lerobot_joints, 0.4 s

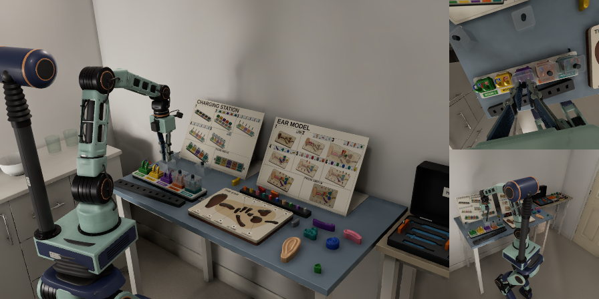R joints -11 15 -13 103 4 62 13, 481 5 137, 0 0 -100, -27 -96 0, 13. Torso joints 290. Base. Camera -1003 -1048 935, 81 42 -40, 44 -90 -5
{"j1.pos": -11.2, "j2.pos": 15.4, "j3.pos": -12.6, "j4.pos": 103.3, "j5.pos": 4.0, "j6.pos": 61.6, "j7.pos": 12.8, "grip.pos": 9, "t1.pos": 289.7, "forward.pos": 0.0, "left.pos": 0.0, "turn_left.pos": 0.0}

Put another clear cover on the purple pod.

{"j1.pos": -10.8, "j2.pos": 17.7, "j3.pos": -12.2, "j4.pos": 106.1, "j5.pos": 4.7, "j6.pos": 56.5, "j7.pos": 12.2, "grip.pos": 0, "t1.pos": 289.8, "forward.pos": 0.0, "left.pos": 0.0, "turn_left.pos": 0.0}
